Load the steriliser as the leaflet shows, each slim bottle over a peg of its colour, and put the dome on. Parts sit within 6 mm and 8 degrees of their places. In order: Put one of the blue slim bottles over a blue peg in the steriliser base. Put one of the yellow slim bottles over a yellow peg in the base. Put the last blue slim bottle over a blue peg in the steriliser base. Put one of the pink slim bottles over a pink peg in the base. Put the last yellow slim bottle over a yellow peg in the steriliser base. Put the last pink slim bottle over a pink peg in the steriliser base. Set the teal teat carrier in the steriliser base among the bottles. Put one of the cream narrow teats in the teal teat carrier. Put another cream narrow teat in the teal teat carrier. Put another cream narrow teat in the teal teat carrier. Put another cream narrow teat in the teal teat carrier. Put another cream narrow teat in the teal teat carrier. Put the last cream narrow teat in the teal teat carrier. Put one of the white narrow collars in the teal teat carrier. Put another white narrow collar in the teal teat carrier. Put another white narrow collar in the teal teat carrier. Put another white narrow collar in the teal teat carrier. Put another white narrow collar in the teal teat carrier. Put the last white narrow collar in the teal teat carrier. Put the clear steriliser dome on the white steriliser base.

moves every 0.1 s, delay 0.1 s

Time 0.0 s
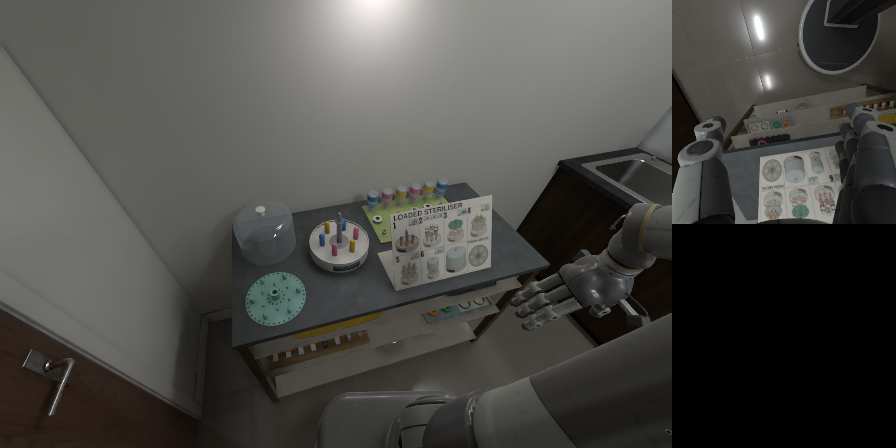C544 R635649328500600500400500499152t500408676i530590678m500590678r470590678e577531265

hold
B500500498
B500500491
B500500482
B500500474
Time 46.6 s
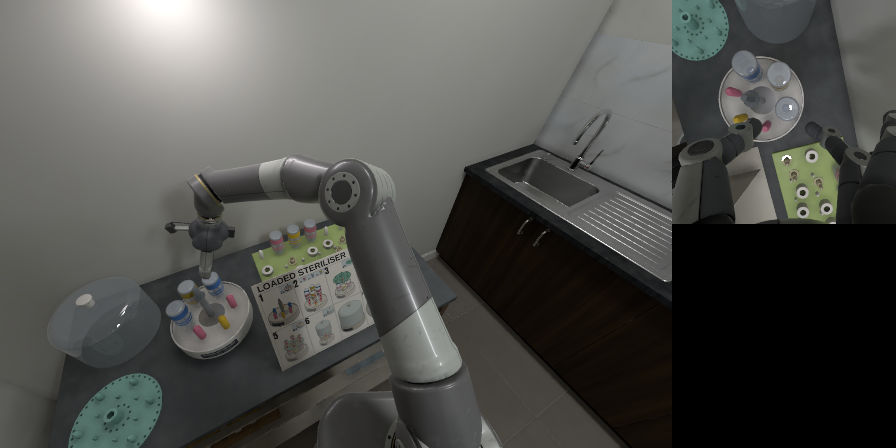C544 R405663377469595495486500599059t500458676i530624657m500540678r470625657e509567336

R521507522501518500500
R521507521500518500500
R520506521500517499500
R520507522500518499500
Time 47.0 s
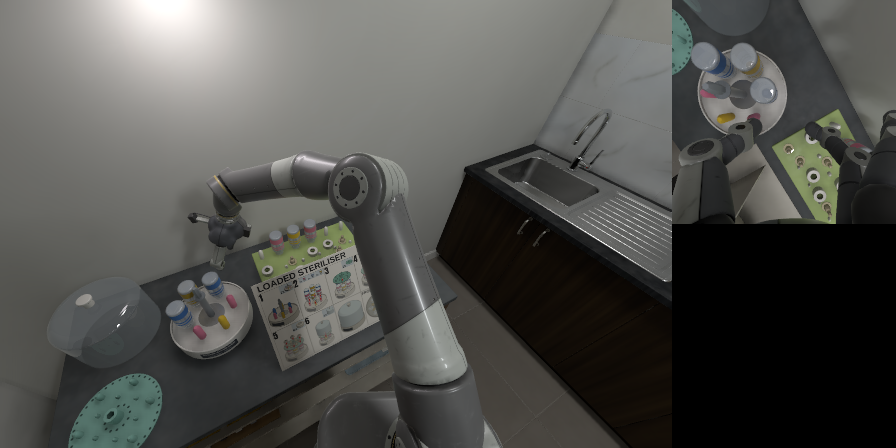C544 R415666387469595504514500599059t500458676i530624657m500540678r470625657e513563335

R520507521500518499500
R521506521501518499500
R520506521501518500500
R520506521500518500500
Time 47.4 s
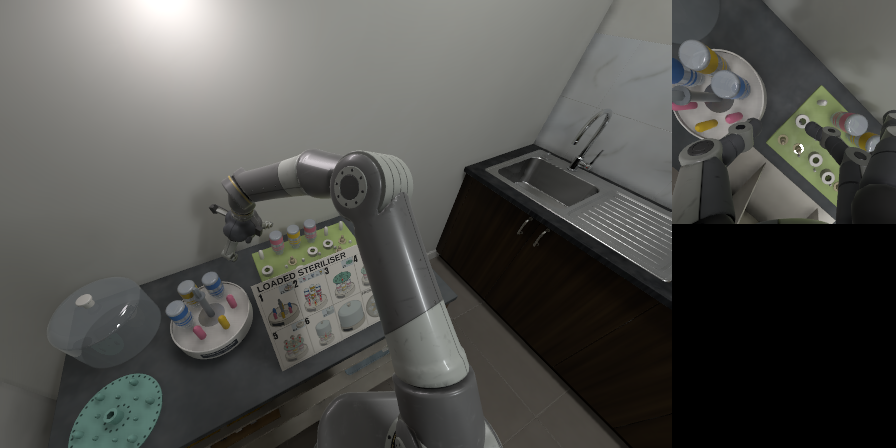C544 R424669397473595513541500591059t500458676i530624657m500540678r470625657e514561334

R520507522500518499500
R520507522500518499500e499502501
R520507521500518499500
R521507522500518499500
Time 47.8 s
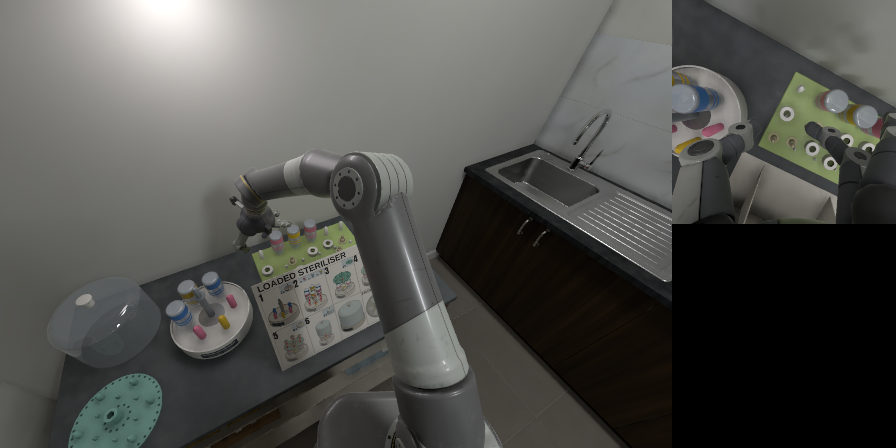C544 R433672407478596519565500576059t500458676i530624657m500540678r470625657e514561334

R519506521500518500500
R519506521500518500500
R520507522500518499500
R520507522500518499500
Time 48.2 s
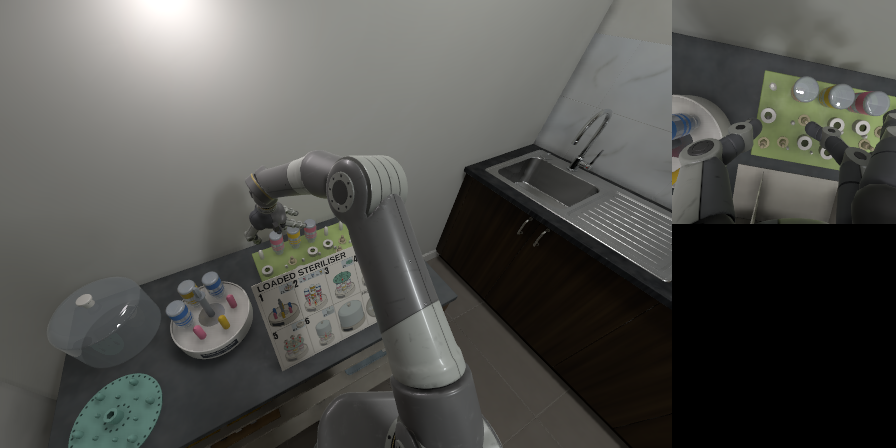C544 R442675417484596524584500554059t500458676i530624657m500540678r470625657e512563334

R520507522500518500500
R521506522500518500500
R520506522500518500500
R519507522500518499500
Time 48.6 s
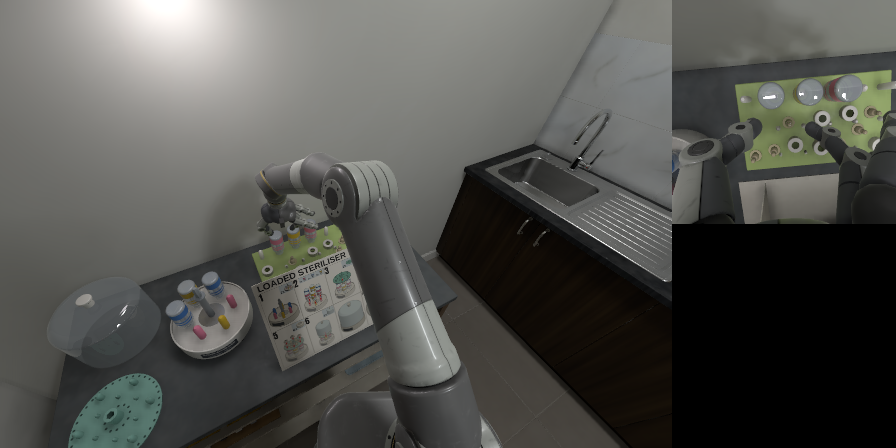C544 R452678426492596526596501529059t500458676i530624657m500540678r470625657e510567336

R520507522500518499500
R520507522500518500500
R520507522500518500500
R520507522500517500500
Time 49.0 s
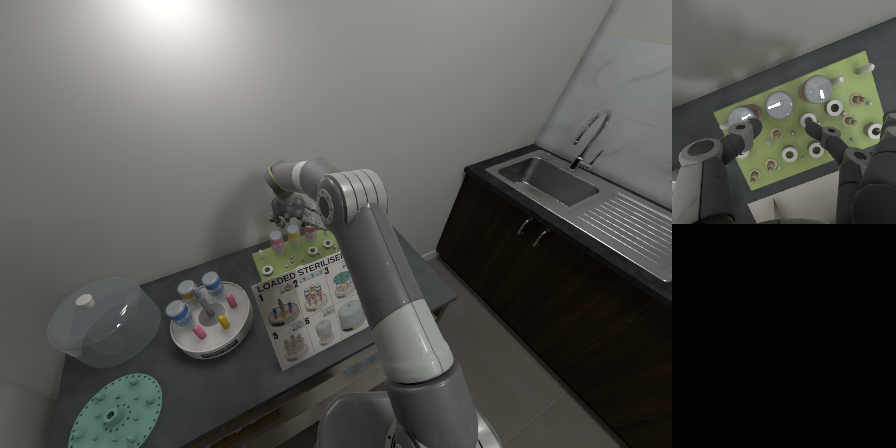C544 R461681436500596527600500500059t500458676i530624657m500540678r470625657e507573339

R519507522500517500500
R520507522500518500500
R517506519500516500500
R514506515500512500500
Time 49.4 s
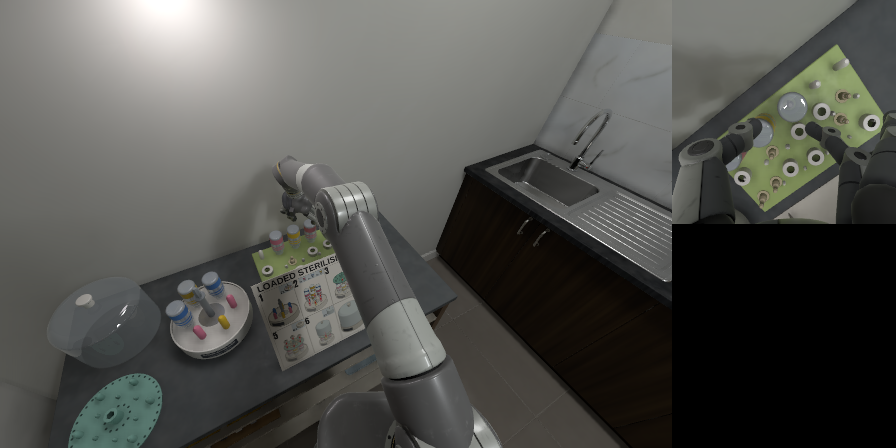C544 R470684446507597525596500473059t500458676i530624657m500540678r470625657e505583344

R509504510500508499500
R505502506501505499500
R503501503501502500500
R502500502500501500500
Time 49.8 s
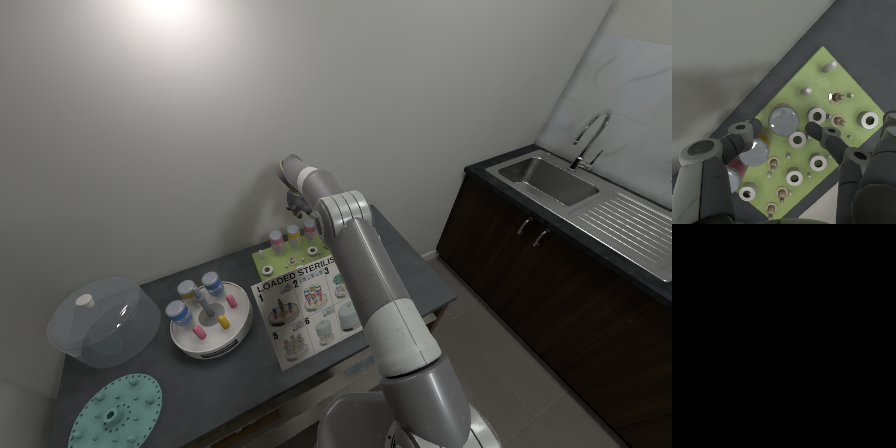C544 R473686450510596524593500462059t500458676i530624657m500540678r470625657e504591346

hold
hold
hold
hold
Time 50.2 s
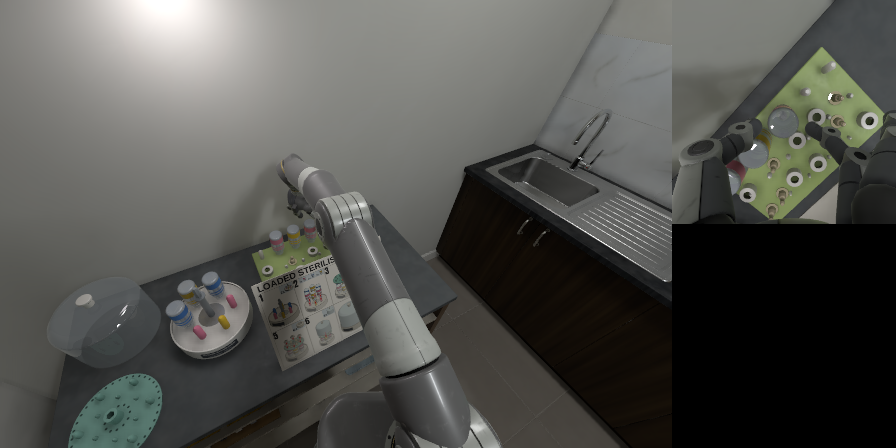C544 R474686450510597524592500462059t500458676i530624657m500540678r470625657e504592347

R501511500t500498500m500502500
R500522500e503511504
R500526500
R500522501
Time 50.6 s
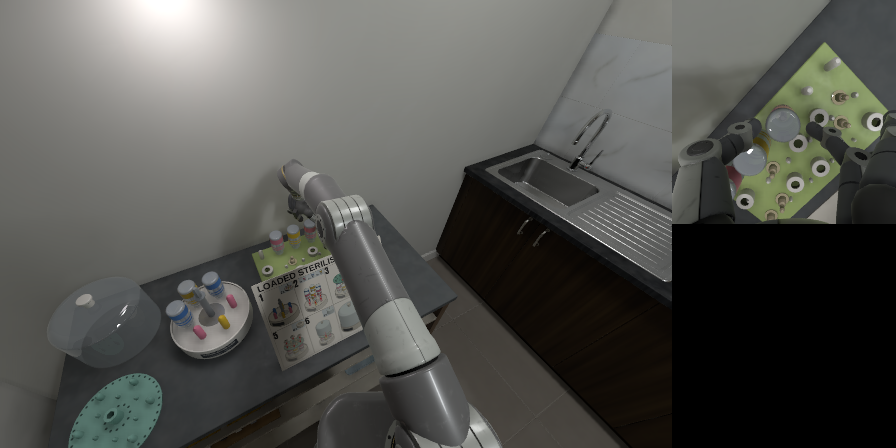C544 R474692450510597524592500462061t500457676i530624657m500541678r470625657e505594347

R500515500
R500508500
R500504500
R500502500
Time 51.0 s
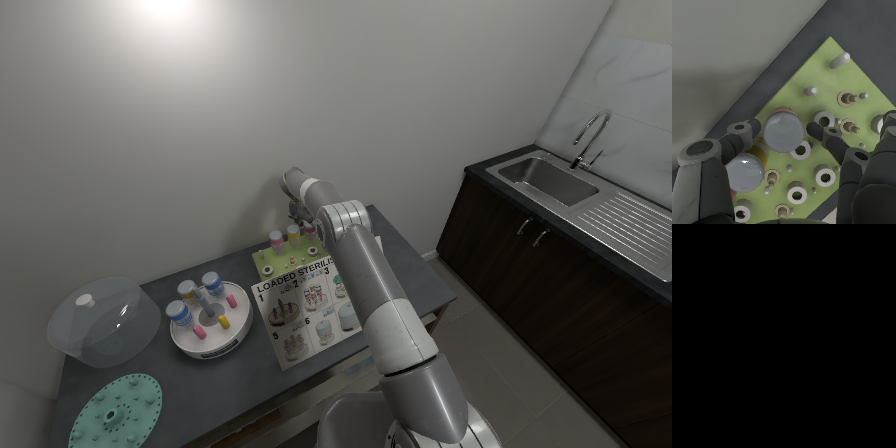C544 R474699450510597524592500462062t500456676i530624657m500541678r470625657e504599349

hold
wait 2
Rt500508500m500492500
Rt500512500m500488500
Rt500501500m500499500
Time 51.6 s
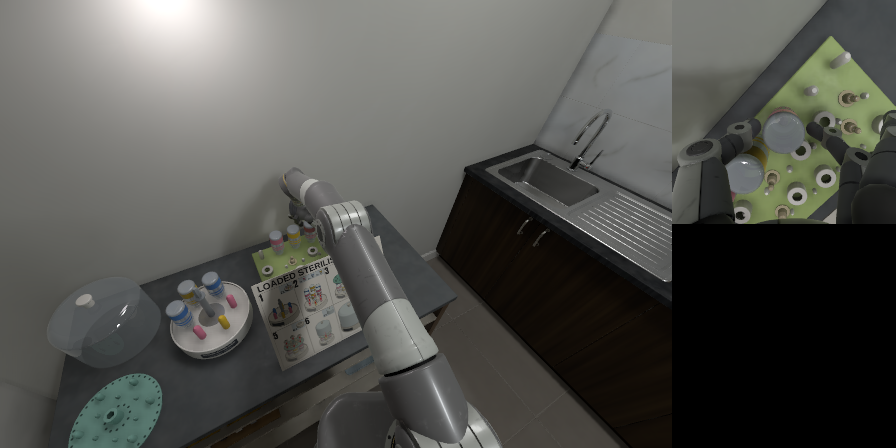C544 R474699451510597524592500462060t500457676i530624657m500540678r470625657e504599349

Rt500504499i500498502m500494499r500498501
Rt500506498i500493506m500489497r500495504
Rt500511498i500493506m500483496r500492506
Ri500492506m500486497r500492506
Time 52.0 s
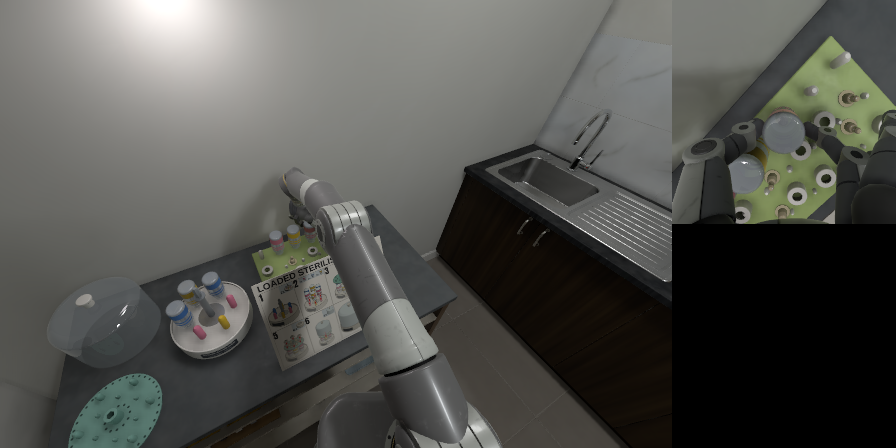C544 R474699451510597524592500462047t500463675i530623659m500533678r470622659e504599349

Rt500510498i500492506r500492506
R501495499t500510498i500492506r500492505
R501487499i500492505r500492505
R500474500i500492505r500492505
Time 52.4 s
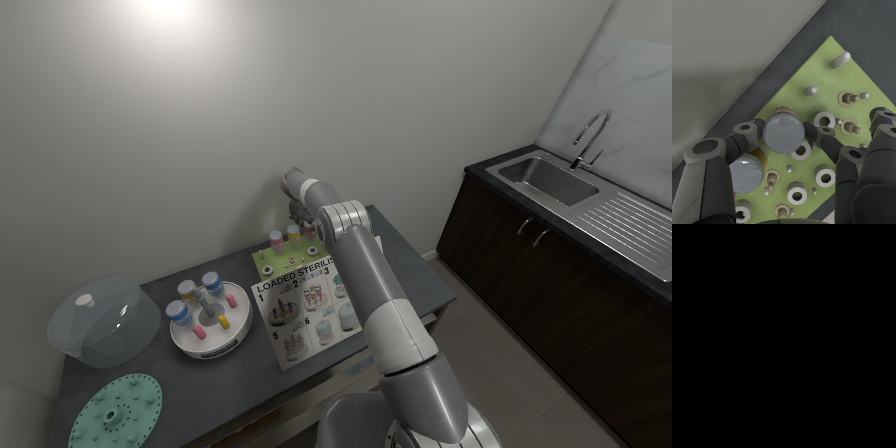C544 R474698450510597524592500462044t500464675i530613666m500532678r470613666e505598348

R500461500i500492505m500486496r500492505
R499452499i500492505r500492504
R499448498i500492504r500492504
R494452490500498500500i500495502r500493504
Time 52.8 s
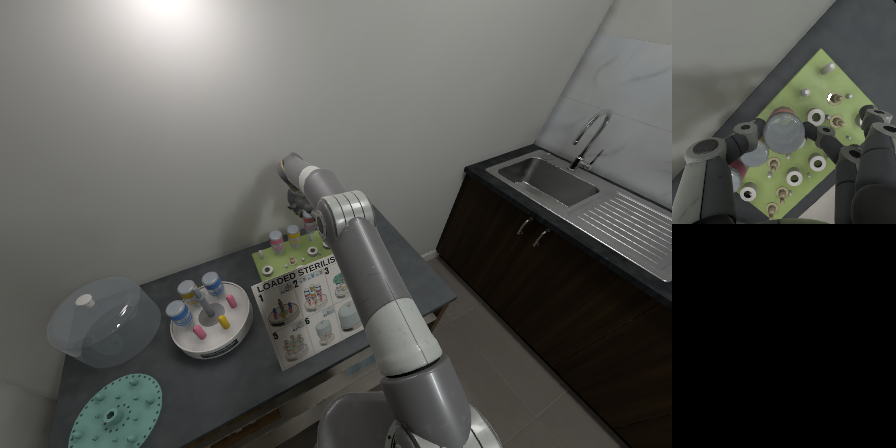C544 R474682450510596524592500462044t500465675i530603672m500532678r470603672e505589346

R486461476500495500500i500497501
R480471464500493500500i500496502r500495503
R476479457500491500500e502458475
R477484454499491500500
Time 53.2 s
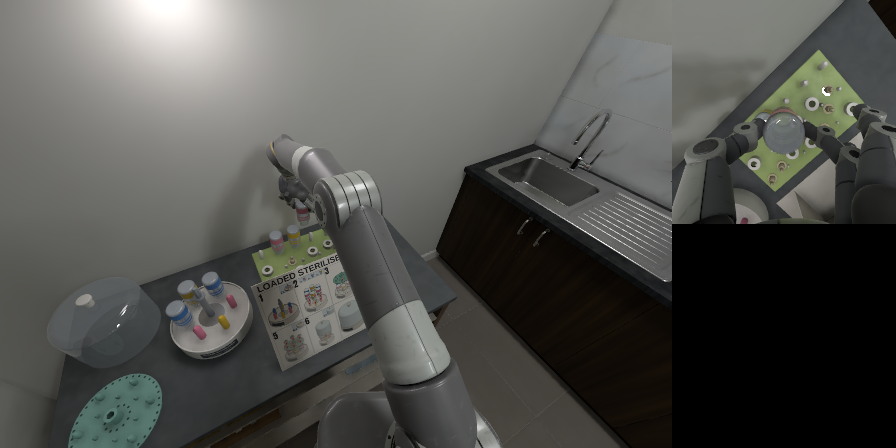C544 R468664441508596526595501468044t500465675i530597675m500532677r470596675e505572338

R479484454499491500500
R479484453499491499500
R479484452499491499500
R480485453499491500500
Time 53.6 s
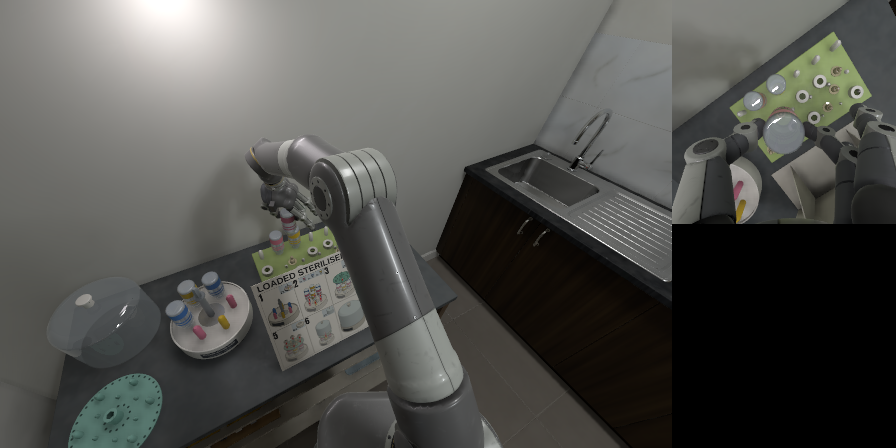C544 R458657420504596526598500482044t500465675i530595677m500532677r470594676e506555325

R481485453499491500500
R481484452499491500500
R480484452499491500500
R479487453499490500500e505483477
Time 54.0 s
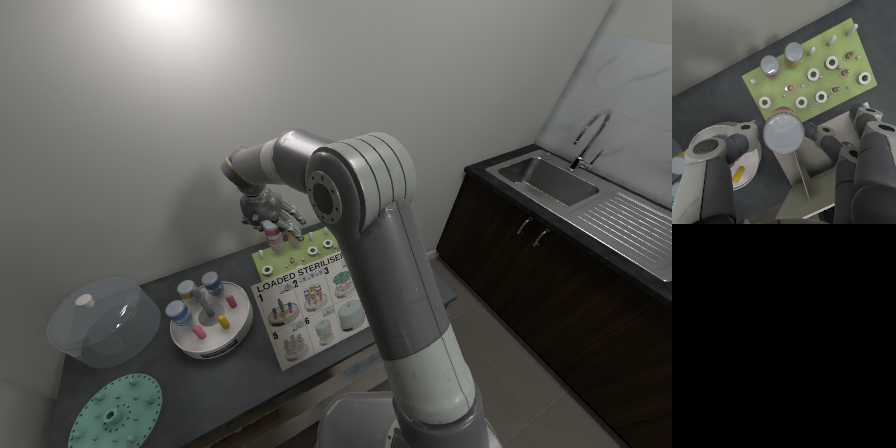C544 R449650399501596527600500497044t500465675i530595677m500532677r470594676e507544312

R477490454500490500500e504486480
R475493454500491500500
R473496453499491499500
R471499455499490499500
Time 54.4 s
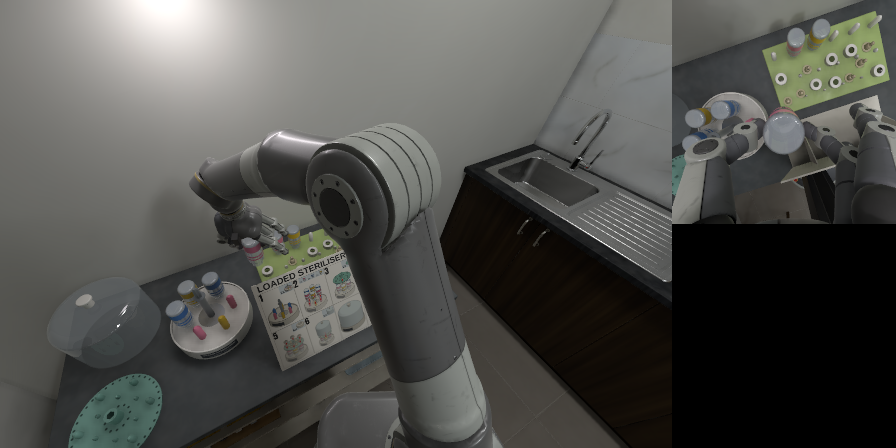C544 R438646377496596527599500512044t500465675i530595677m500532677r470594676e509537301

R469500458499490500500
R466502460499490500500
R463504462500491500500
R462511466500491500500
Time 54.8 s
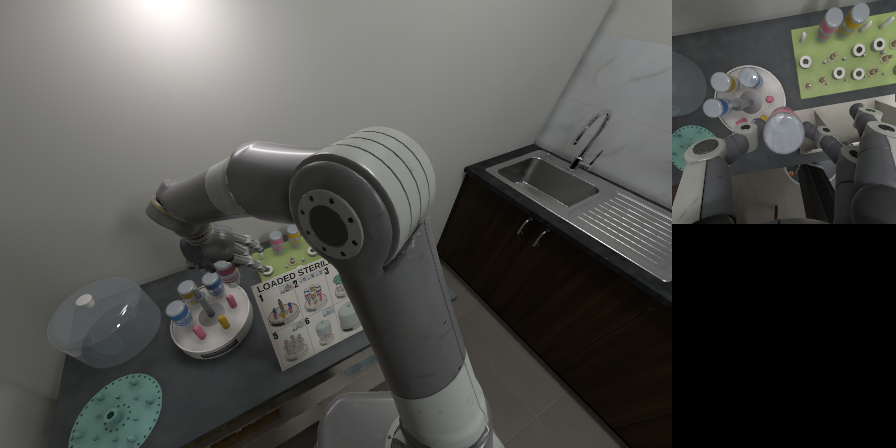C544 R424646358493596525596500527044t500465675i530595677m500532677r470594676e505536296

R462520471499491500500
R464529477499492501500
R468536482500493501500
R474537486500495501500
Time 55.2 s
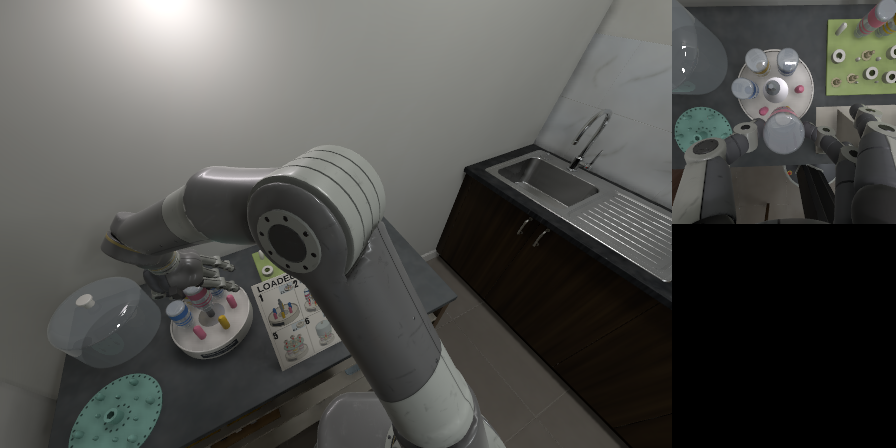C544 R407654345490597524592500539044t500465675i530595677m500532677r470594676e495541297

R480531490500496501500e480518509
R487522494500497501500e487513507
R493513497500498501500e492508503
R496506499e496504501
